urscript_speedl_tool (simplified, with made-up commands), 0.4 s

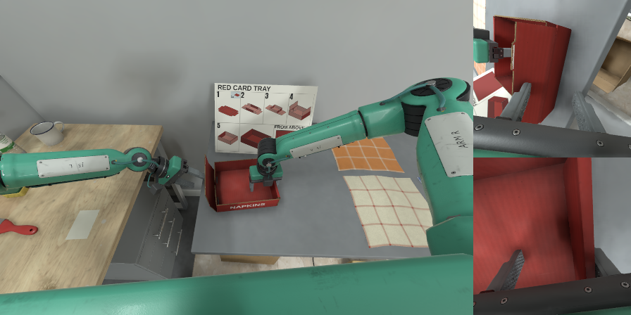R 107 647 383, 3 100 0, 99 -3 12, 84. L -145 572 365, 72 69 8, -69 72 -7, 60. Base. Head -4 50. Camera 1523, 0 77 64, 100 0 0

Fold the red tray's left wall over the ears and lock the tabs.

right: speedl(in_tool([0.000, 0.001, 0.000, 0.00, 0.00, 0.00]), a=5)
right: rq_move(58)
left: speedl(in_tool([0.000, -0.078, 0.068, 0.05, 0.00, 0.01]), a=5)
left: rq_move(116)
set_base([0.000, 0.000, 0.000])
set_head([0.00, 0.00])
